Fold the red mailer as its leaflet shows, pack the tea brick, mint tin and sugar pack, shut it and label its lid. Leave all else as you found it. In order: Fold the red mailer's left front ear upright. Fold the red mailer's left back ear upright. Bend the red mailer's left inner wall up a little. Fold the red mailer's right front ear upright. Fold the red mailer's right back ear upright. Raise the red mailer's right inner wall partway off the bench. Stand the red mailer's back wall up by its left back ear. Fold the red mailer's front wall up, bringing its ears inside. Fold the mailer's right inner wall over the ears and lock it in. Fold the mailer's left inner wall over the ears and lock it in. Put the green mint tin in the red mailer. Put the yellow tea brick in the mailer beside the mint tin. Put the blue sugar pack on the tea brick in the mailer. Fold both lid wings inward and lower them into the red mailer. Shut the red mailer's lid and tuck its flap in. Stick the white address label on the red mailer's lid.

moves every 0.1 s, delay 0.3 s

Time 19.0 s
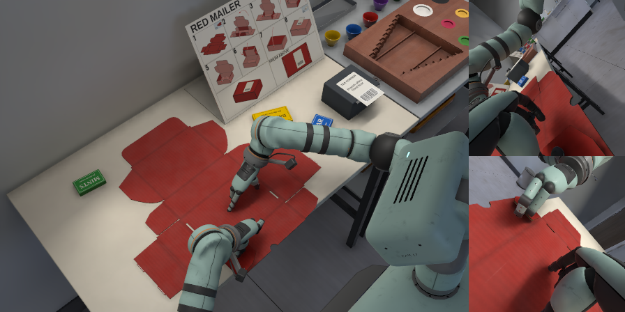C552 R503775423499600500428499431060t511489603i512586605m505537561e590741435 L507773392508598516439518423027t514489591i513435591m505463562e477752300

L497486498t501499500
L495480496
L490474493
L483467490500499500500
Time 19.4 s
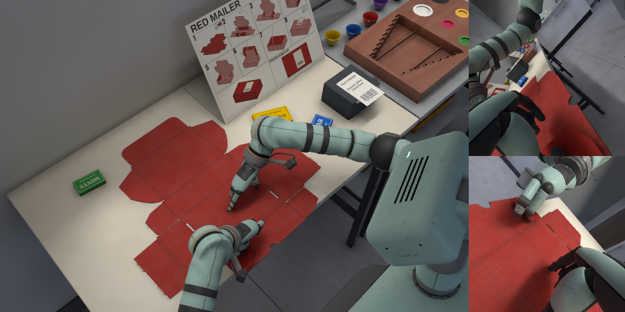C552 R503775423499600500428499431060t511488603i512586605m505537561e589740435 L507772392508598516439517423026t514488591i513435591m505463562e477753299

L473471492500498500500t499500500e485482493
L462485499500498500500t498500500e491488496
L455496506500498500500
L453501509500498500500
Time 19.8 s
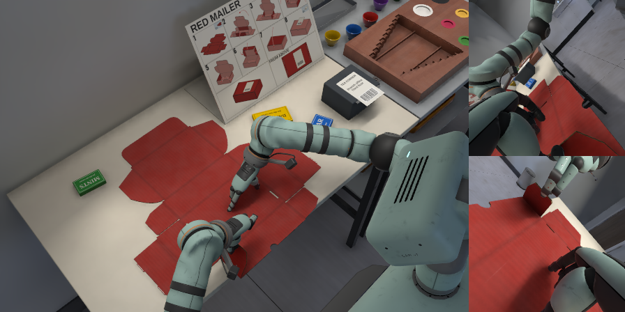C552 R503775423499600500428499431060t511488603i512586605m505537561e589740435 L501760388508598516440518422026t515487591i513435591m505463562e471746298

L454504511500497501500
L455507513500497501500
L457511516500498501500
L459516519500498501500
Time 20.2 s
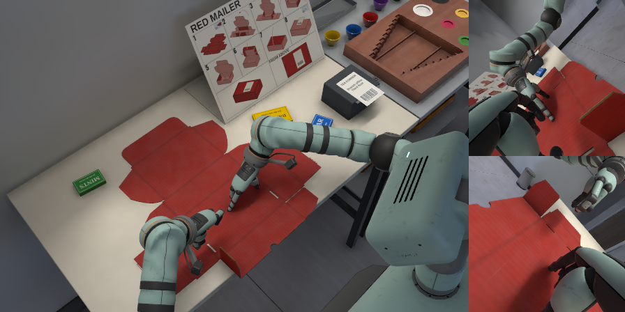C552 R503775423499600500428499431060t511488603i512586605m505537561e589741435 L481759390508598517443518420026t513487591i513435591m505463562e467741297

L461519520500497501500
L463520521500497501500
L467519520
L473516517500498502500
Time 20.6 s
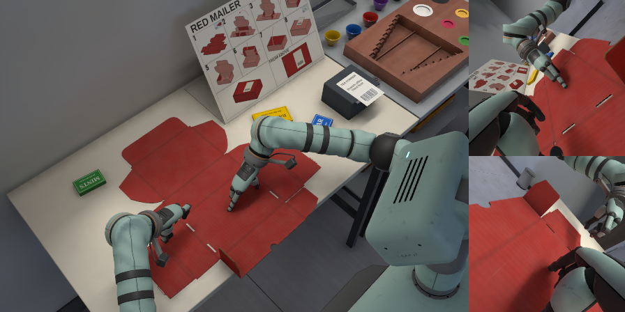C552 R503775423499600500428499431060t511488603i512586605m505537561e590741435 L462765397507598517445518418026t513487591i513435591m505463562e467739304

L482511512
R502508500 L492505505
hold
hold
